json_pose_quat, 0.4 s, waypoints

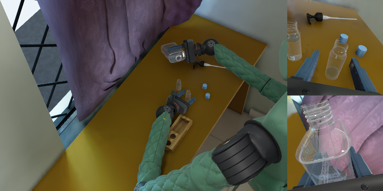R 869 -110 185, 49 86 -10, 47 -17 87, 49. L 690 -88 32, 22 -92 -31, -97 -23 -1, 58. Base. Camera -254 763 1860, 49 -30 -82, -58 -81 -5
{"right": {"position": [0.869, -0.110, 0.185], "rotation": [0.002, 0.367, 0.646, 0.669], "gripper": 0.049}, "left": {"position": [0.690, -0.088, 0.032], "rotation": [0.361, 0.634, -0.503, 0.463], "gripper": 0.058}, "base": [0.000, 0.000, 0.000]}

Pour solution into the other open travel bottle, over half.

{"right": {"rotation": [0.003, 0.366, 0.646, 0.669], "gripper": 0.039}, "left": {"rotation": [0.360, 0.635, -0.503, 0.463], "gripper": 0.018}}
